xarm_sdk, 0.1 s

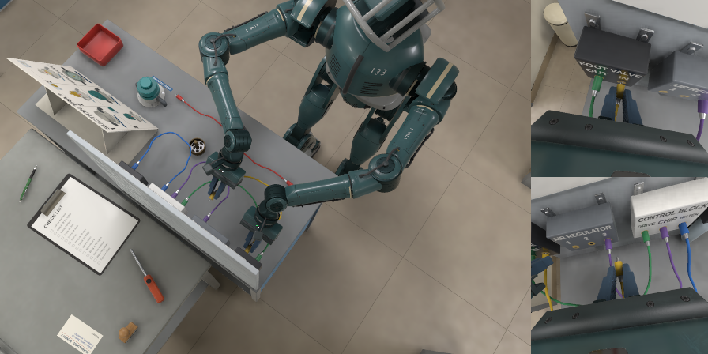R 644 -140 1056, 61 0 -79, 2 -100 1, 13. L 705 39 1019, 61 2 -80, 1 -100 -2, 13. Base. Camera 872 188 2431, -25 -16 -95, -59 81 2
right.set_servo_cartesian([643.6, -140.2, 1055.7, 179.0, -37.8, 1.7])
right.set_gripper_position(97)
left.set_servo_cartesian([704.7, 38.6, 1019.4, -178.9, -37.3, -0.2])
left.set_gripper_position(97)
base.move(0.0, 0.0, 0.0)

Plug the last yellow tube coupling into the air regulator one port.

right.set_servo_cartesian([644.8, -140.4, 1054.6, 179.1, -37.7, 1.7])
right.set_gripper_position(3)
left.set_servo_cartesian([715.5, 39.3, 1019.3, -179.0, -38.0, -0.2])
left.set_gripper_position(0)
base.move(-0.1, -0.1, 0.0)
